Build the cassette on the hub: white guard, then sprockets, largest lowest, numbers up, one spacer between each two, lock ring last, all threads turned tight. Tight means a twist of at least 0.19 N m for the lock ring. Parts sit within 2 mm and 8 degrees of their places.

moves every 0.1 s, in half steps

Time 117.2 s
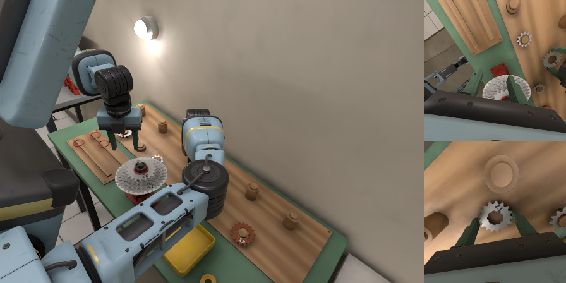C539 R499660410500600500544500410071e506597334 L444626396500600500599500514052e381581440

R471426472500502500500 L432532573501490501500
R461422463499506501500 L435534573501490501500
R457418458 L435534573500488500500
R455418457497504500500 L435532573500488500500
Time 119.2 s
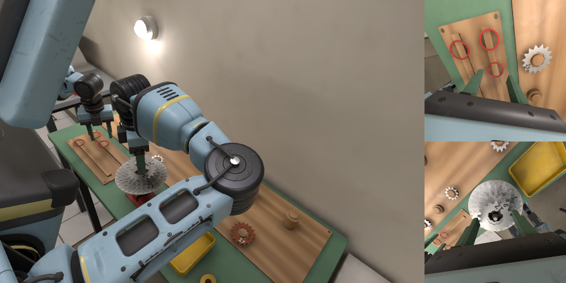C539 R462623375500600500532500405071e516575321 L408652437500600500593500537052e331593438

R499510501487502496500
R499512501490502496500
R500510500
R501508499 L500500500
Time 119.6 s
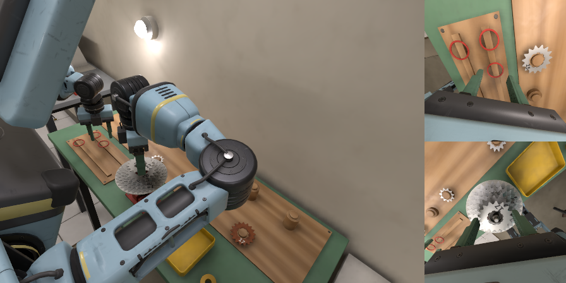C539 R461625375502600494531493405071e514575324 L408652437500600500593500537052e331593438

R503504497
R501502496501500501500
R501502496504500501500
R500502497504500501500
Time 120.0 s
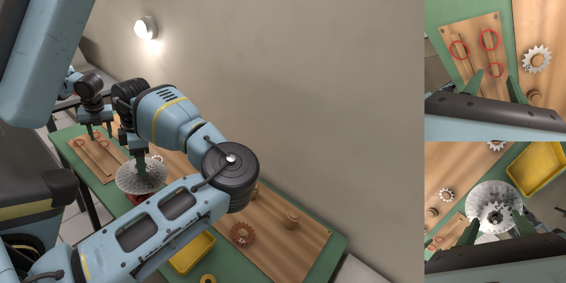C539 R462626375501600496531495405071e515576323 L408652437500600500593500537052e331593438

R497502497504500501500
R501502499
R503502500
R501502501
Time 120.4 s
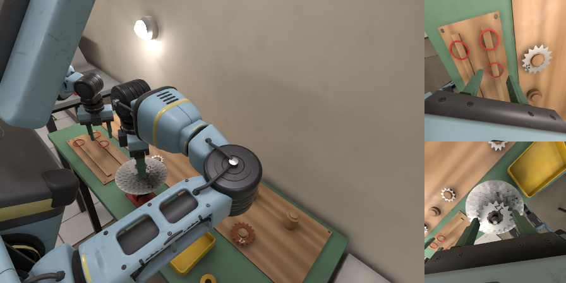C539 R462626375500600498531498405071e516576322 L408652437500600500593500537052e331593438

R499504504
R497504503
R497502497
R499502496
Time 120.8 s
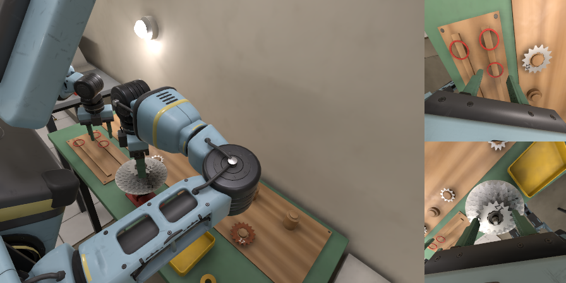C539 R461627375501600497531497405071e515576323 L408652437500600500593500537052e331593438

R503502497
R504502499
R504502501501500501500
R501504501504500501500
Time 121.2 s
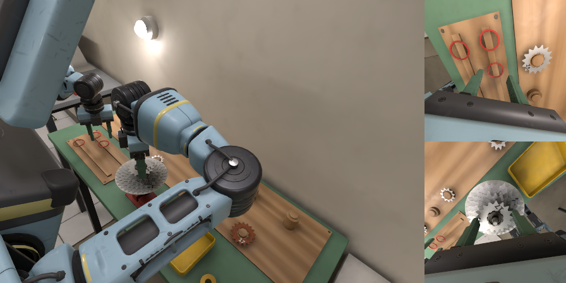C539 R462627375500600498531498405071e516577322 L408652437500600500593500537052e331593438

R500506500504500501500
R500504500503500500500
hold
hold
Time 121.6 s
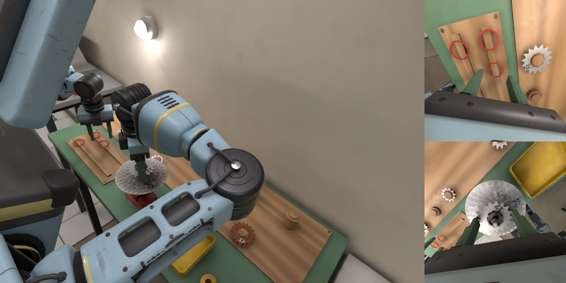C539 R462628375500600500531501405071e517578321 L408652437500600500593500537052e331593438

R500500500 L500510500
R500502500 L500522500
R500504500 L500530500
R500504500 L500530500
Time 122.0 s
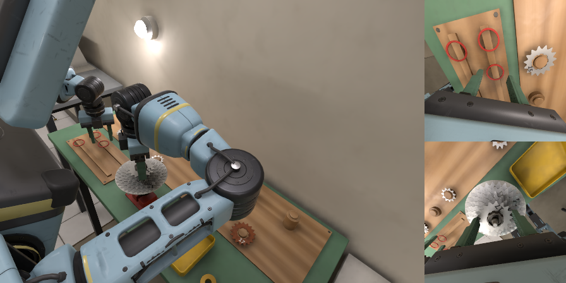C539 R462628375500600500531500405071e517578321 L408656437500600500593500537052e331595438

L500524500
R500502500 L500514500
L499508499
hold
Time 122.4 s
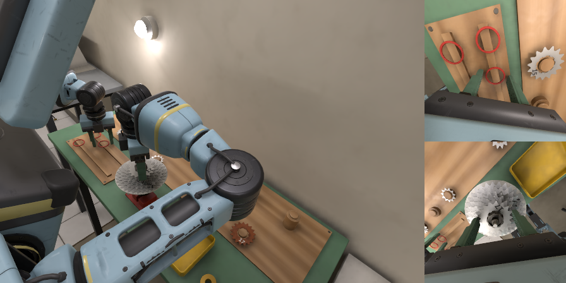C539 R462629375500600500531500405071e517578321 L408660437500600500593500537052e332596438

hold
R500500500500500500511 L501500501500500500495
hold
hold
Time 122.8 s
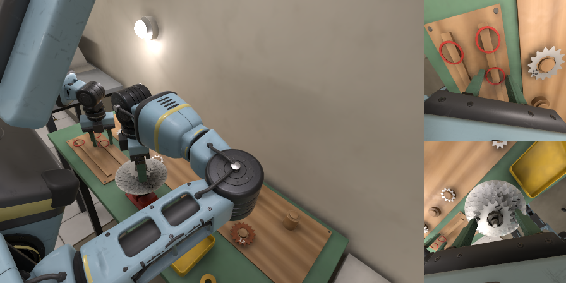C539 R462629375500600500531500405082e517578321 L408660437500600500593500537047e332596438

hold
L500498500500500500481
hold
L500500500
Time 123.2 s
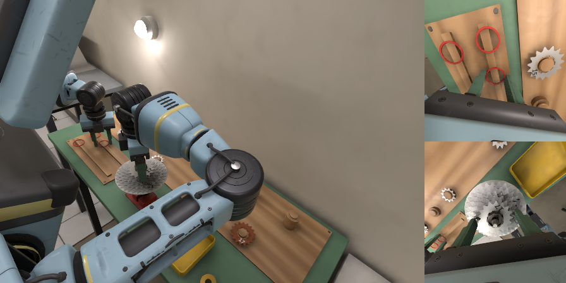C539 R462629375500600500531500405082e517578321 L408660437500600500593500537041e332596438

hold
R500498500
R500488500
R503474500 L500498500
R514460500500496500500 L500492500
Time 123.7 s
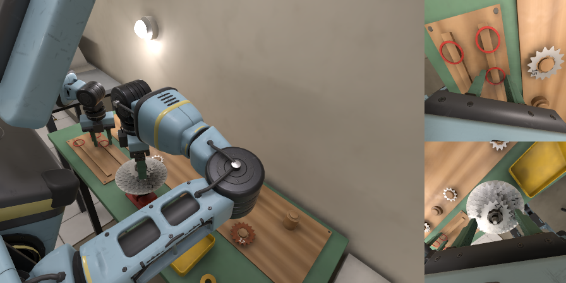C539 R462625375500600500532500405082e516577321 L408660437500600500593500537041e332596438

R531454499500490500500 L501480496
R559468502500482500500 L512464484500502500500
R584494503500474500500 L525452471500506500500e524480509
R595524503499472501500 L544446454500510500500
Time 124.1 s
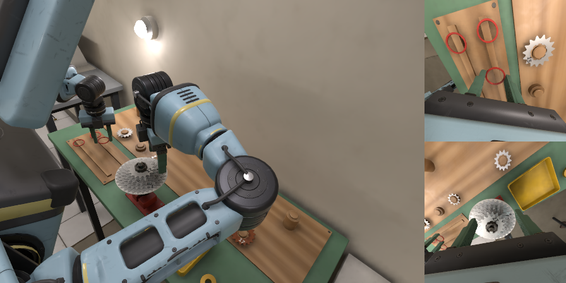C539 R476620375500600501546501411082e520575315 L412651433500600500594500534041e334594439

R595546503500474500488e530528454 L557444438500510500500
R592562503499476499500 L561444431499512501500
R586566503499476499500 L561444431500512500500
R582572504500476500500 L561446431500512500500
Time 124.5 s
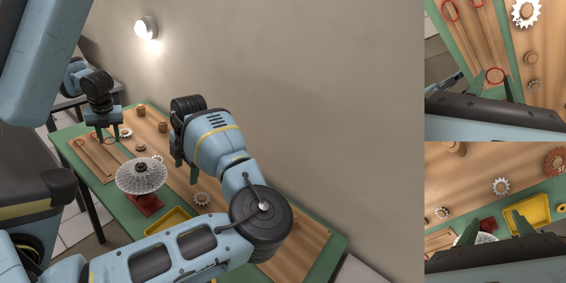C539 R496634376499600500562500421070e526583306 L425639418500600500597500526041e350589443

R578570503501478499500 L562442430500512500500
R562572502501482499500 L562444430499512501500
R544572501500484500500 L562444430500512500500e593464493
R521558501500490500500 L564444431499512499500e593460484
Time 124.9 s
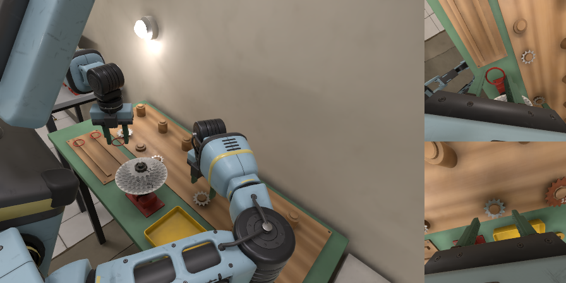C539 R508650375499600499572500430070e528592302 L439626402500600501599500517041e371583442

R506536500501494499500 L562446432500512500500
R499514501 L562454430500512500500
L565464427500512500500
R500500500 L567480428499512499500
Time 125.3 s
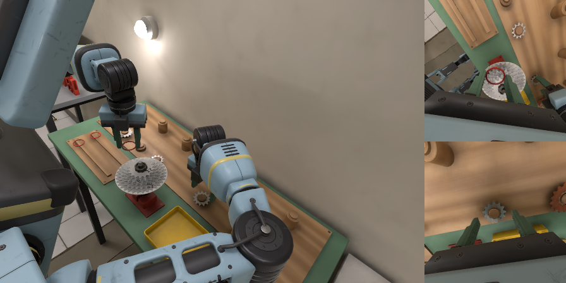C539 R508653376500600500573500431070e528594302 L453617386500600501600500508041e392576435

L562498430499510499500
L546514447500506500500
L529522467500504500500e532500481
L514522486e514502491
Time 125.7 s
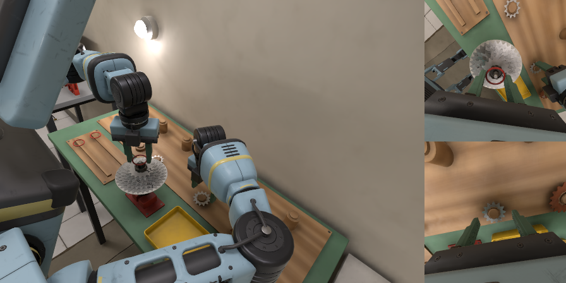C539 R508653376500600500573500431070e528594301 L462620376499600500600501503041e405575428

L504516496e503508500
L500510500
hold
hold
hold
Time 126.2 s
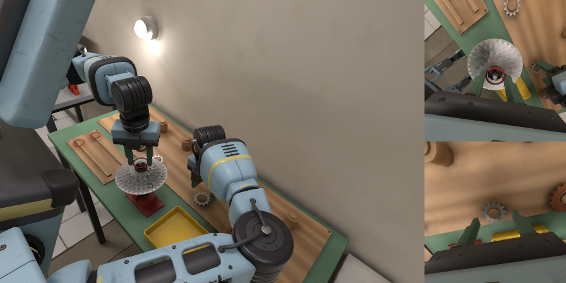C539 R508653376500600500573500431070e528594301 L462622376500600500600500503041e406576428

L500504497507500501500
L499508496514500503500
L500510497511500503500
L501510499
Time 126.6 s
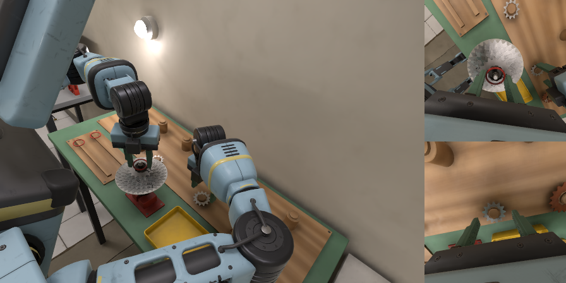C539 R508653375500600500573500431070e528594301 L462623375498600507600501503041e408575426

L499508501
L499504504
L499502504497500500500
L500502503496500499500
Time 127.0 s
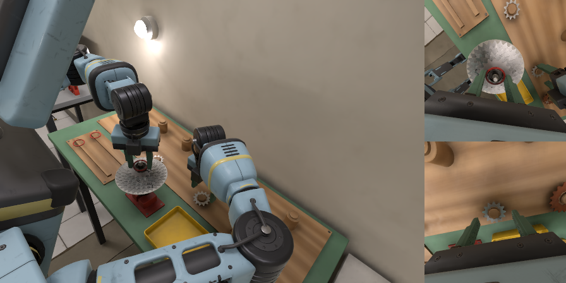C539 R508653376500600500573500431070e528594301 L462624376498600506600502503041e408576426

L500502503494500500500
L500502503492500500500
L500504500
L500504500497500500500
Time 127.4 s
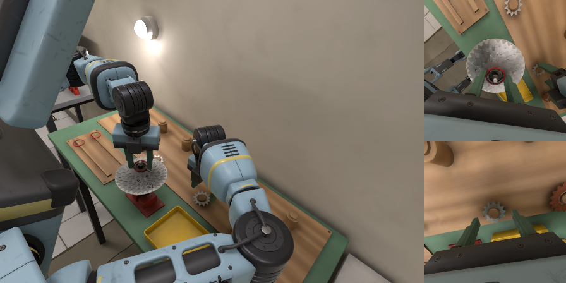C539 R508653376500600500573500431070e528594301 L462625376499600501600501503041e406578427

L500502500497500500500
hold
hold
L500502500
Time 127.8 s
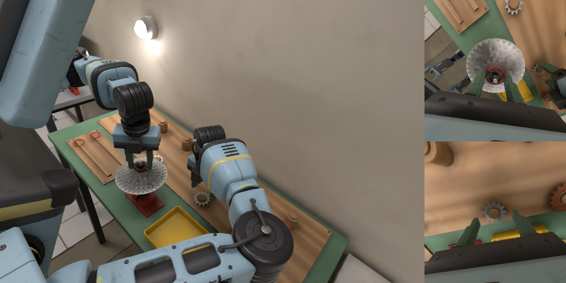C539 R508653376500600500573500431070e528594301 L462625376499600500600501503041e406578428

L500506500
L500508500
L500506500
hold
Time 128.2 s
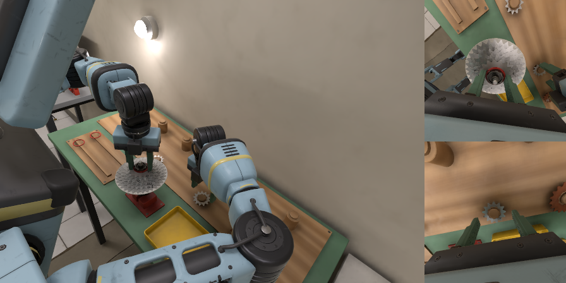C539 R508653376500600500573500431070e528594301 L462626376499600500600501503041e406579428

L500502500500500500511
hold
hold
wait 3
L500498500
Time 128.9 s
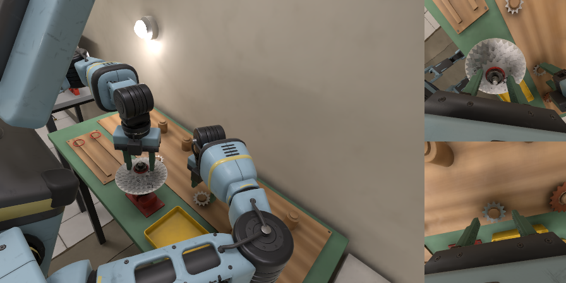C539 R508653376500600500573500431070e528594301 L462627376499600500600501503052e406579428

L500486500
L499474501
L493466513500502500500
L486464531500504500500
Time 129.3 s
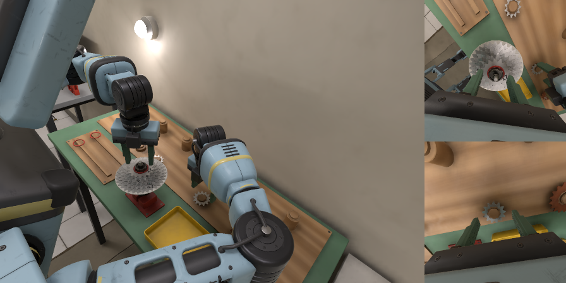C539 R508653376500600500573500431070e528594301 L461621378499600500600501502052e405577428

L473484557500508500500
L460510579500512500500
L455526590500514500500
L454528594501514499527e414520537
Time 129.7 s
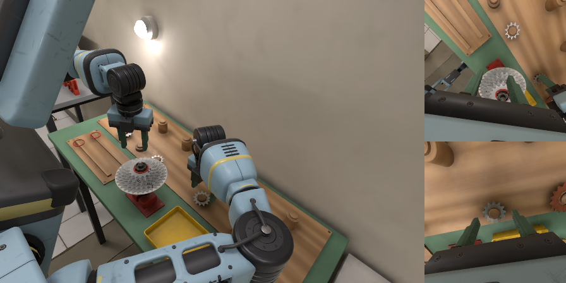C539 R508653376500600500573500431070e528594301 L452623395499600499600501493052e392580436

L455530596501514499500e416518530
L456530594500514500500
L454532597501514501500
L454530594501514501500
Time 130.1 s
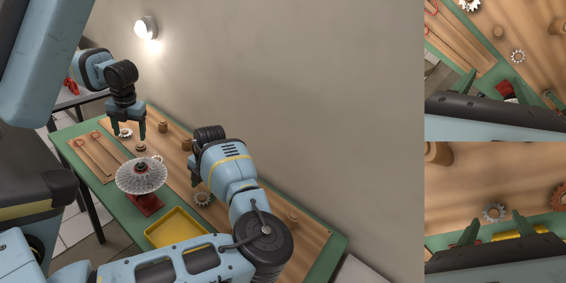C539 R508653376500600500573500431070e528594301 L443630416499600500598501482079e373585442

L454530594500514500500
L455530596501514499500
L455530596501514499500e435508501
L455530596503514500500
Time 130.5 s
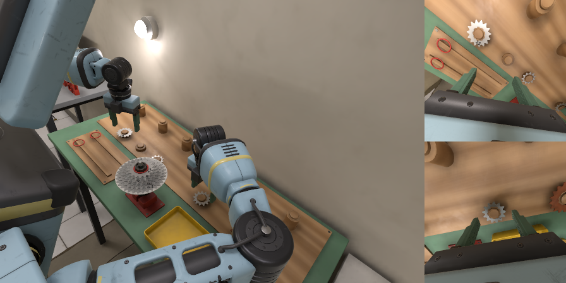C539 R508653376500600500573500431070e528594301 L433636437500600500596500472079e358588443

L456530594501514501500
L456534588500512500500
L466544570501512499500
L477550547501510499500
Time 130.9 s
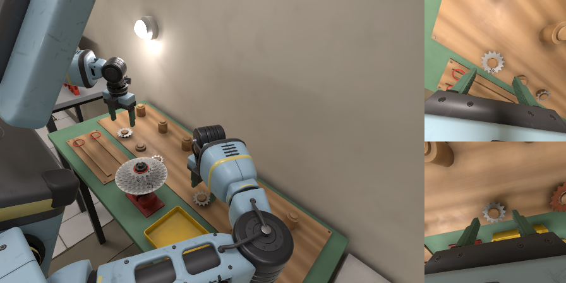C539 R508653376500600500573500431070e528594301 L424645455500600500593500463079e349592443

L489546523500508500500
L497534506
L501518501
hold
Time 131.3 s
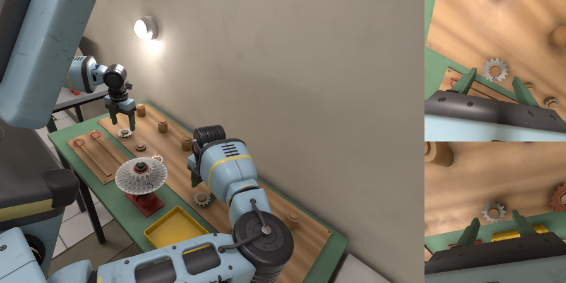C539 R508653376500600500573500431070e528594301 L424651457500600500592500461079e348595442

L501500499
hold
hold
hold
L499510499
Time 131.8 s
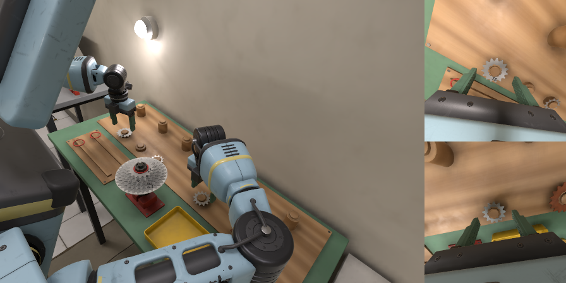C539 R508653376500600500573500431070e528594301 L424651456500600500592500461079e348595442

L499522499
L499530499
L500530500
L500524500e503502500
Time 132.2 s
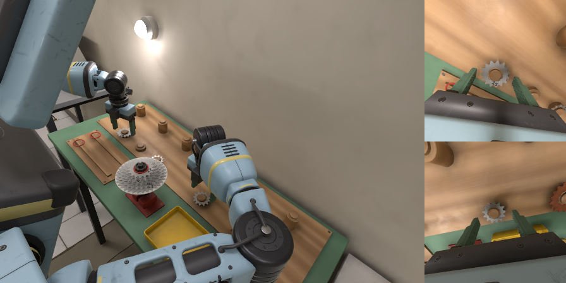C539 R508653376500600500573500431070e528594301 L424658456500600500592500461079e348597442

L500516500
hold
hold
hold
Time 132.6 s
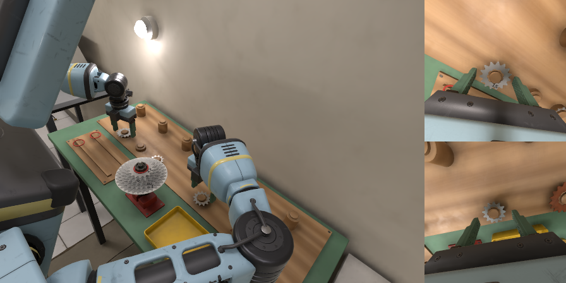C539 R508653376500600500573500431070e528594301 L424659456500600500592500461079e348597442

L500500500500502500491
hold
hold
hold
L500500500500498500481
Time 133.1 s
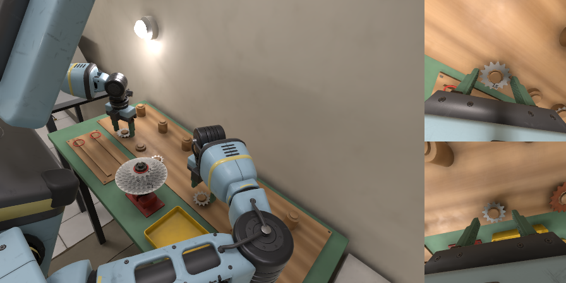C539 R508653376500600500573500431070e528594301 L423659456500600500592500460070e348597442

hold
hold
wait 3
L501494499
L501486499
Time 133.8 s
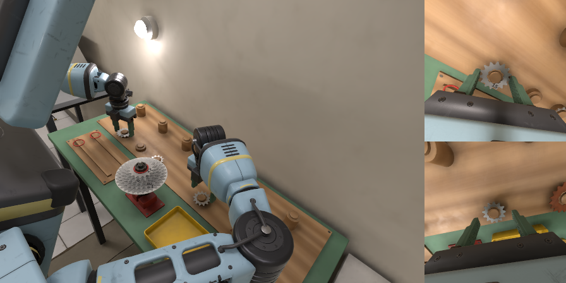C539 R508653376500600500573500431070e528594301 L424659456500600500592500461064e348597442

L506474491
L511462477
L520452456500498500500
L531450436500496500500
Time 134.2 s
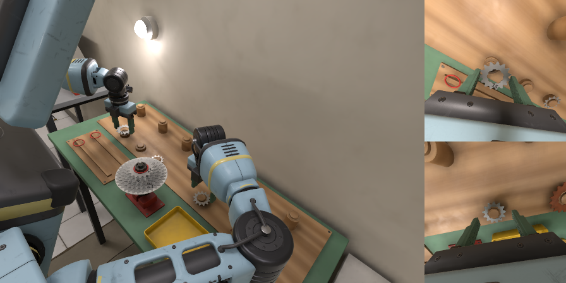C539 R508653376500600500573500431070e528594301 L426651451500600500592500461064e349595443

L538450423500494500500
L540450419500494500500e541476503
L540450419500494500500
L541450417499496501500
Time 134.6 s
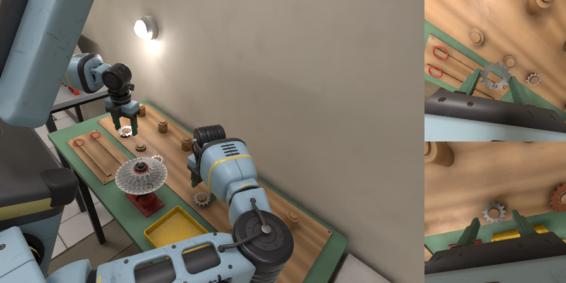C539 R508652376500600500573500431070e528594301 L434639433500600501594500465064e358590443

L540452419499496501500
L541450417499494499500
L539452416499494499500e566470492
L538450417499496501500e570462487
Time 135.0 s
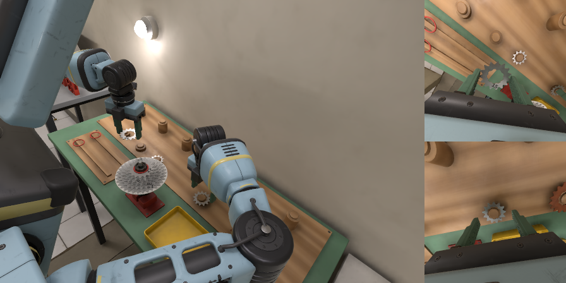C539 R508653376500600500573500431070e528594301 L443629415500600500595500469064e372585442

L540452419499496501500
L541452420499494499500
L541460417500494500500
L542470413500496500500
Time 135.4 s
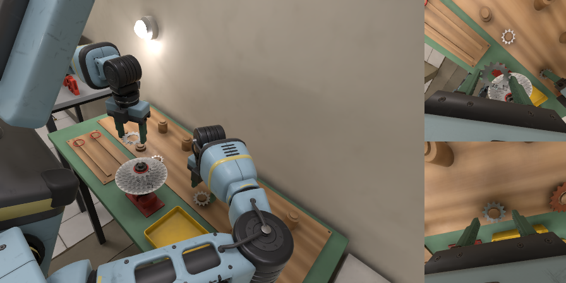C539 R508653376500600500573500431070e528594301 L452619397500600500596500473064e388578437

L544486412500496500500
L544498414499496499500
L534510430499496499500e556494468
L523520453e538502478
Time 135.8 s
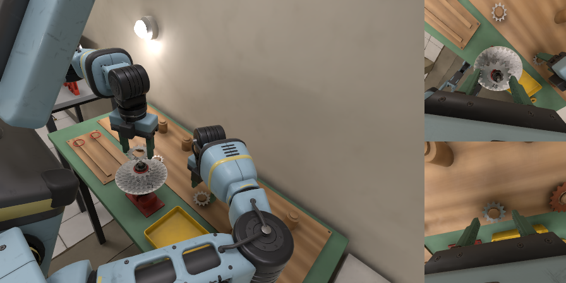C539 R508653376500600500573500431070e528594301 L460618379500600500597500476064e403575429

Re500496500 L511524477e518506490
L504518493
L500510497
L499508499
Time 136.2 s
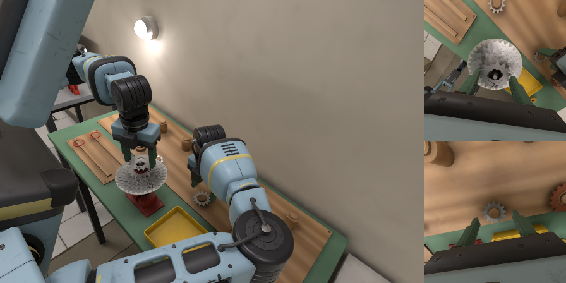C539 R508653376500600500573500431070e528593301 L462622376500600500597500476064e406577428

hold
hold
L499506501498500493500
L497510500498500484500
